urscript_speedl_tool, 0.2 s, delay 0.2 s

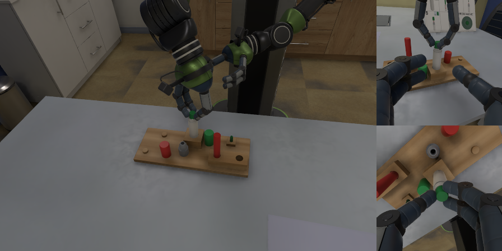R -18 397 438, -6 100 4, -71 -7 70, 7, tips 0 -11 145, 12 13 146, -12 12 146. L 53 383 554, -56 16 -81, -82 0 57, 34, tips 0 26 145, 12 -25 146, -12 -25 146. Base. Camera 520, -6 71 70, 100 8 0

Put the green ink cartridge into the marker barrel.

speedl(in_tool([-0.003, 0.001, -0.002, 0.00, 0.05, -0.66]), a=5) # right
rq_move(218) # right
set_thumb([0.000, -0.030, 0.001]) # right
set_index([0.000, 0.024, 0.001]) # right
set_middle([0.000, 0.024, 0.001]) # right
speedl(in_tool([0.000, 0.000, 0.000, 0.00, 0.00, 0.00]), a=5) # left
rq_move(187) # left
set_thumb([0.000, 0.000, 0.000]) # left
set_index([0.000, 0.000, 0.000]) # left
set_middle([0.000, 0.000, 0.000]) # left
set_base([0.000, 0.000, 0.00])
